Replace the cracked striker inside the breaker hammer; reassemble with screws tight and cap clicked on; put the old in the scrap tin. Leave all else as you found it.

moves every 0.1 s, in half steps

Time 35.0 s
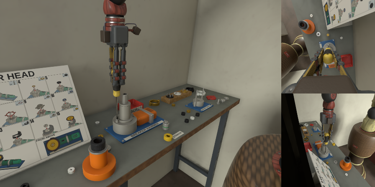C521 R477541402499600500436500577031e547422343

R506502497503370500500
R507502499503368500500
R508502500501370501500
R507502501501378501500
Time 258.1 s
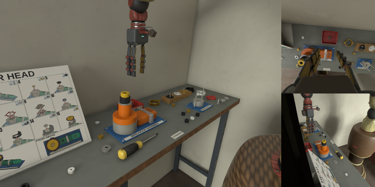C521 R495544446500600500565500576060e549431367

hold
hold
hold
R501494496
hold
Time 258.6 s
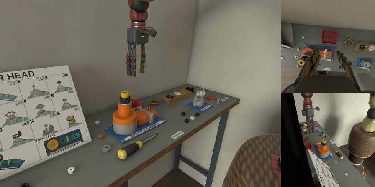C521 R496544446500600500565500576060e549431367

hold
hold
hold
hold
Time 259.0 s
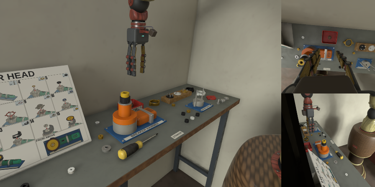C521 R496543446500600500565500576060e549431366

hold
hold
hold
hold
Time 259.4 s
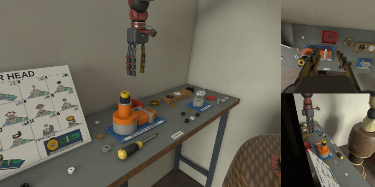C521 R496543446500600500565500576060e549431366

done
